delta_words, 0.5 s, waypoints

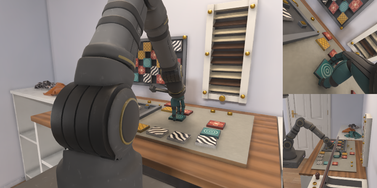R 145 246 721, 1 100 1, 50 -1 87, 51, tips 13 7 105, 18 71 105, 3 71 105. Base. Camera 270, 0 21 98, 100 1 0

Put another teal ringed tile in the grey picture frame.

R left 20 up 40 away 20 tipaway 0 close 15t501514499i499491499m500495499 B500500500
